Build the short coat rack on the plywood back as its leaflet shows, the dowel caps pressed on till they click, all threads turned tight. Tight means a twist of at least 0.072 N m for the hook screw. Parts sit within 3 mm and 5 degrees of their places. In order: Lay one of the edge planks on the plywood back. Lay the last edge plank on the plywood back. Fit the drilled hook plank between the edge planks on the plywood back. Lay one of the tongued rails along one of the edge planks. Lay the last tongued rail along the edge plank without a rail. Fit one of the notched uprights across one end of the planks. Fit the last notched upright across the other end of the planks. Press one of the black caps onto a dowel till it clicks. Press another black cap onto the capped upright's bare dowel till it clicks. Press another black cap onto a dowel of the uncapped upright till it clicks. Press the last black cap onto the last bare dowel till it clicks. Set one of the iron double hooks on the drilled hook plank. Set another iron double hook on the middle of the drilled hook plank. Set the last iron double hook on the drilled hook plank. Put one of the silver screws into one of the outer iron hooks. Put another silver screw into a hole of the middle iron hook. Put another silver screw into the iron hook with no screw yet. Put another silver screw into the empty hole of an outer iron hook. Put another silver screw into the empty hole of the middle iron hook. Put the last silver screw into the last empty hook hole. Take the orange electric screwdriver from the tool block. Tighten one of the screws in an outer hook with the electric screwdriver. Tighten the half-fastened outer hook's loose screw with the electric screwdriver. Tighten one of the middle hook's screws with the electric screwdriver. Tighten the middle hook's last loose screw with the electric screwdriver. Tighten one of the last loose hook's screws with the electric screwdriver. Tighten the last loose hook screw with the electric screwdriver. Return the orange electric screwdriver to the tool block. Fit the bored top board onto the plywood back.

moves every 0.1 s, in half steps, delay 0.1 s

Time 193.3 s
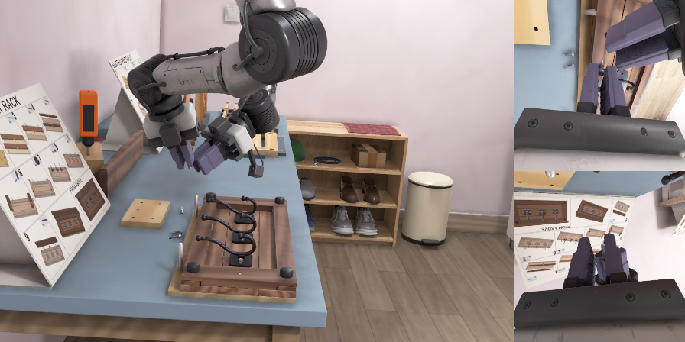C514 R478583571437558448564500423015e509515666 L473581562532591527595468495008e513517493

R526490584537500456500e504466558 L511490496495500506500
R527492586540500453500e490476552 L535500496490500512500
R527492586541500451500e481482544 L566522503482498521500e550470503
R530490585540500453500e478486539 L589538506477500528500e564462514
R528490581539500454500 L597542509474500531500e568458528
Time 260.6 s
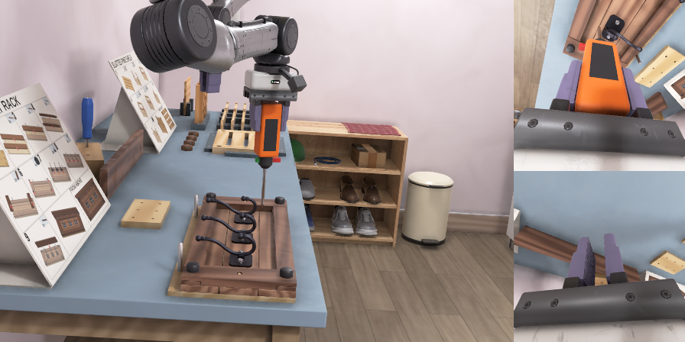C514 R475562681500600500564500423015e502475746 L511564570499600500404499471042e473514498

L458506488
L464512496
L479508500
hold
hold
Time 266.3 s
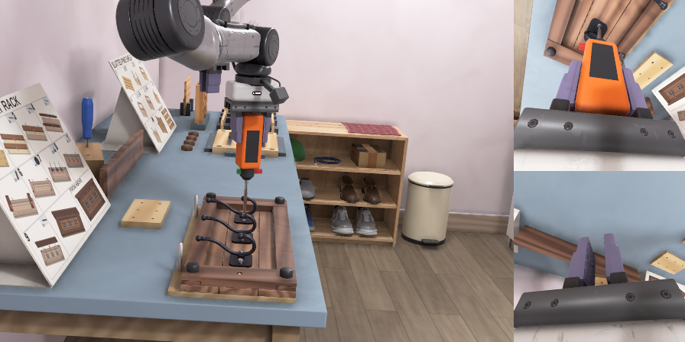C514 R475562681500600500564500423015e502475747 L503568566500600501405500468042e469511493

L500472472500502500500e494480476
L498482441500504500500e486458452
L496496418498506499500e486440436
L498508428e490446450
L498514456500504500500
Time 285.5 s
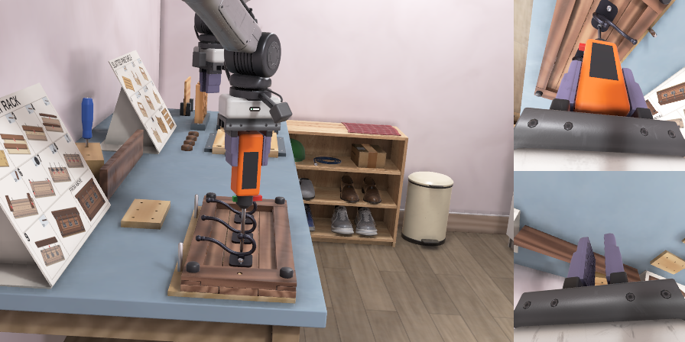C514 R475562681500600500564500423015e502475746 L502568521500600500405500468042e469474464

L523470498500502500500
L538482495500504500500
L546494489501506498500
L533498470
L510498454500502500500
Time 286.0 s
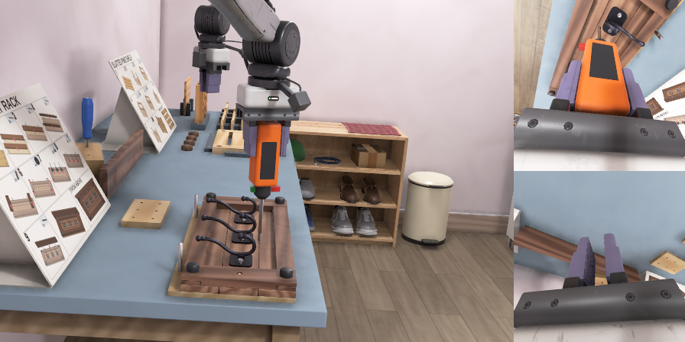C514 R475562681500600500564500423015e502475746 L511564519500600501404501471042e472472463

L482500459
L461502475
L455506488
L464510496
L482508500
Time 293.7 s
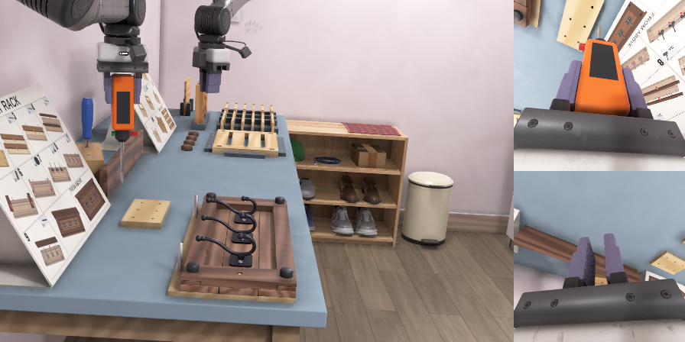C514 R475562681500600500564500423015e502475746 L438554576501600500404500472042e431500492

L442490613
L442492613
L443492614
L443490614
L442490613
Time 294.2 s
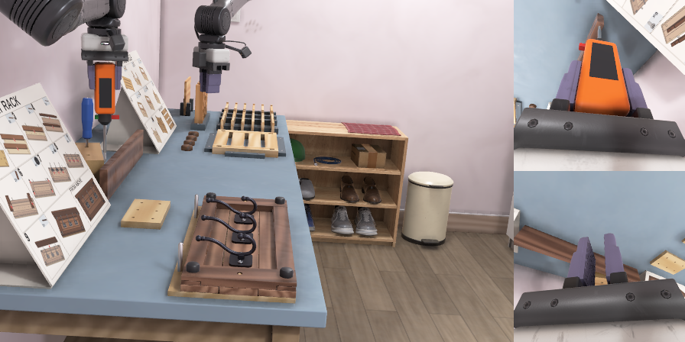C514 R475562681500600500564500423015e502475746 L422552608501600500404501472042e416509523

L442490613
L444492610
L449496601
L462512570
L480528536e497494534
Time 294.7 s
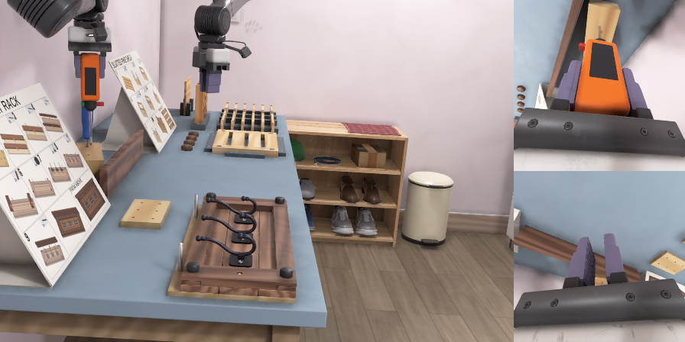C514 R475562681500600500564500423015e502475746 L407551637501600500404501472042e408508553

L494522510
hold
hold
L500506497
L500514497
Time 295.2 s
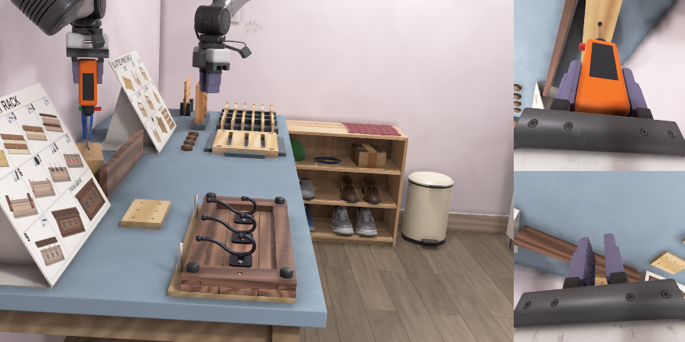C514 R475562681500600500564500423015e502475746 L405555640500600500404500472042e408507558

L498516499
L498516499
L500520500
L501526498499500502500
L500536500
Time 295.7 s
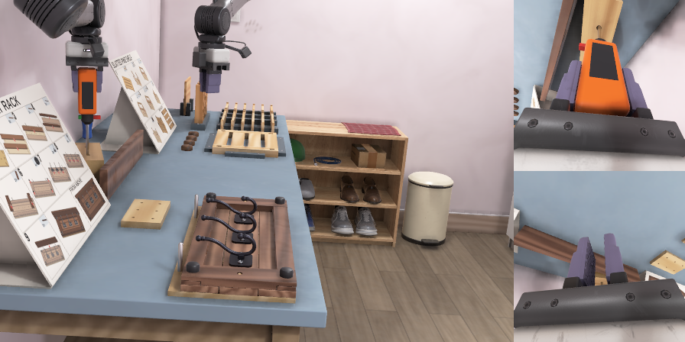C514 R475562681500600500564500423015e502475746 L405561639500600500404500472042e410508558

L500544500
L500544500
L498540499
L498528499
L498516499
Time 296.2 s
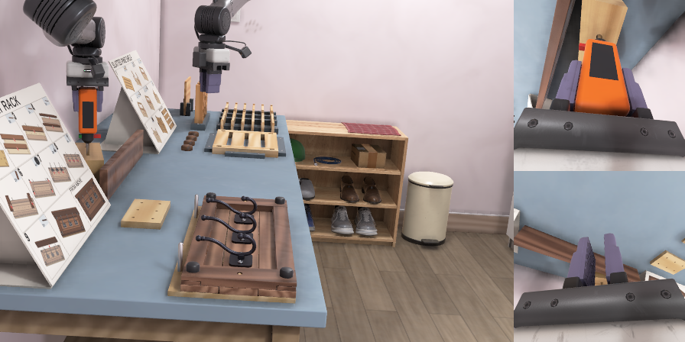C514 R475562681500600500564500423015e502475746 L405572640500600500404500472042e413511560

L500506500
hold
hold
L498502499500500500510
L498502499500500500508
hold
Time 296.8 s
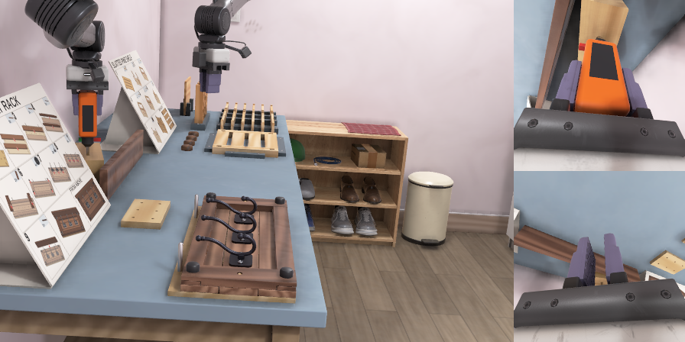C514 R475562681500600500564500423015e502475746 L405574640500600500404500472042e414511560

hold
hold
hold
L500496500
L500478500
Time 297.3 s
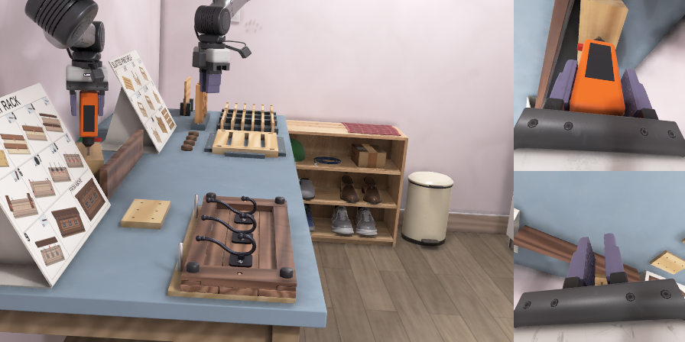C514 R475562681500600500564500423015e502475746 L405574639500600500404500472050e414511560

L500454500
L500426500
L500410500e471478491
L500420500e473478495
L500442500
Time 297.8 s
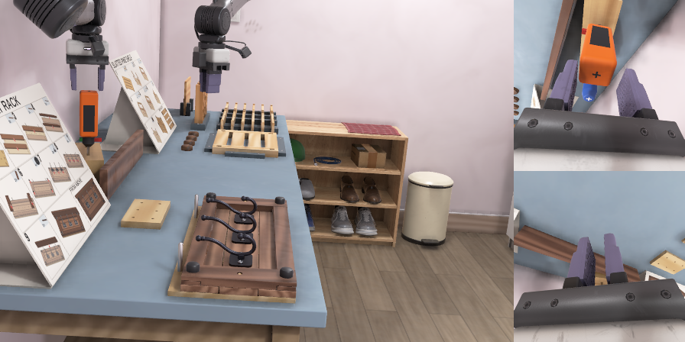C514 R475562681500600500564500423015e502475746 L405557639500600500404500472050e410508558

L500470500
hold
hold
hold
B500496500
B500485500
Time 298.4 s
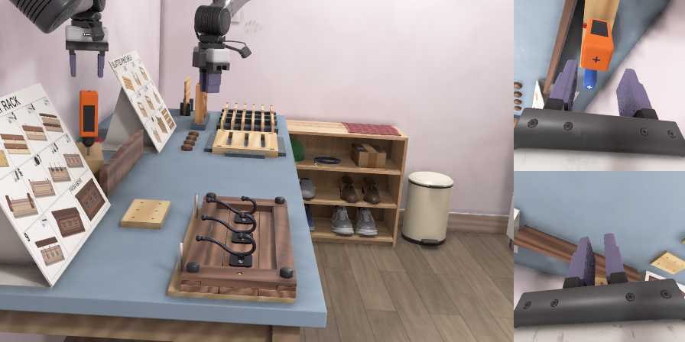C514 R475562681500600500564500423015e502475746 L405551639500600500404500472050e407506558

B500469500
B500455500
B500448500
B500449500
B500457500
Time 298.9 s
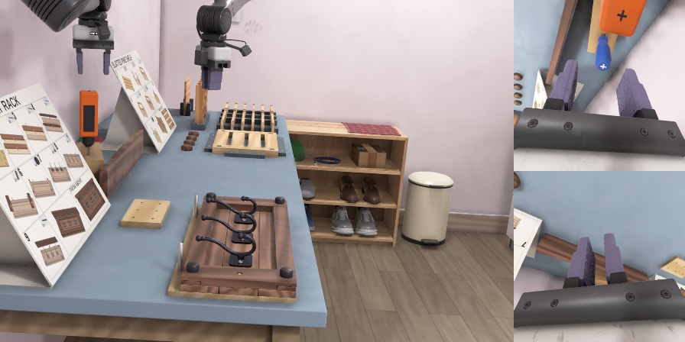C514 R475562699500600500564500423015e502475764 L405551657500600500404500472050e407506576

B500470500
B500486500
hold
hold
hold
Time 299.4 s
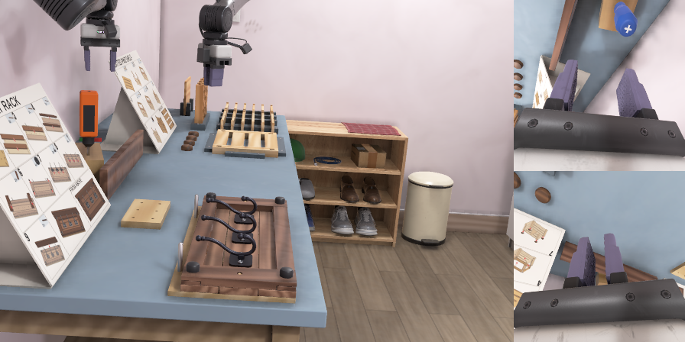C514 R475562713500600500564500423015e502475779 L405551672500600500404500472050e407506590

hold
hold
L509516495500504500482
L522534490500510500500
L537556481500516500500
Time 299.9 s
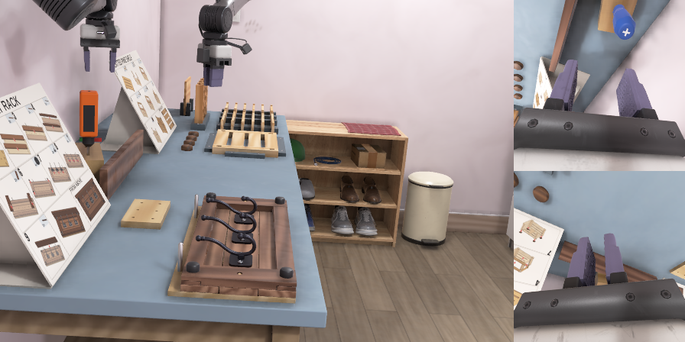C514 R475562713500600500564500423015e502475778 L406552671500600500404500473050e408506589

L543570476500522500500
L552582473500524500500
L553584474500524500500
L546582476501520498500
L533576483501516498500
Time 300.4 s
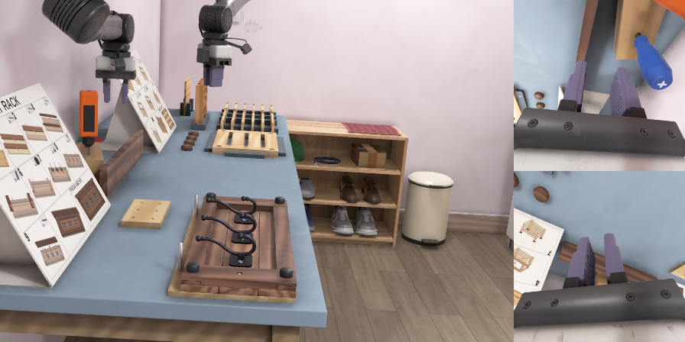C514 R475562713500600500564500423015e502475778 L418572665500600500400500493032e415512584

L518562491500510500500
L507544498
L501522498
hold
hold
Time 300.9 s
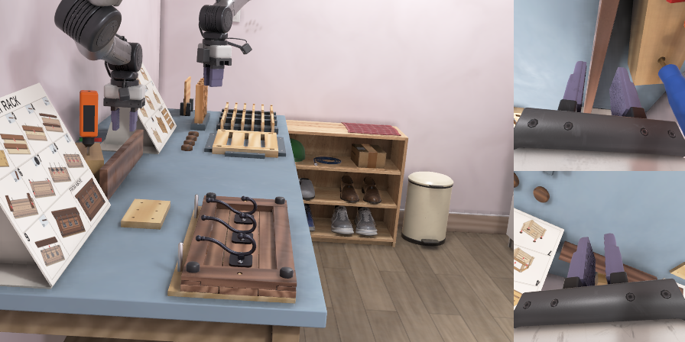C514 R475562713500600500564500423015e502475778 L423587662500600500400500501032e420516584

hold
hold
L500518500
L500536500e507504511
L502552501e511506517
L499556502
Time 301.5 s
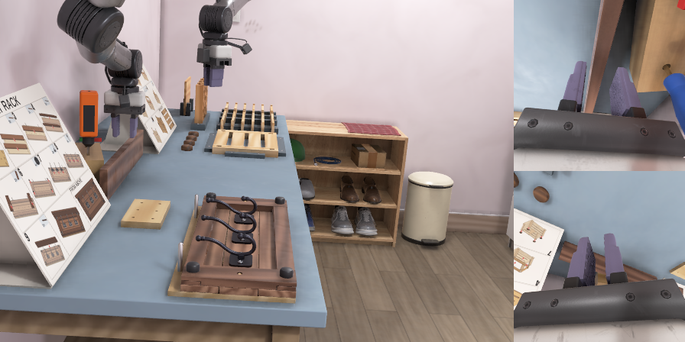C514 R475562713500600500564500423015e502475778 L423592662500600500400500500032e421516585

L500548500
L501534498
L500516500
hold
hold
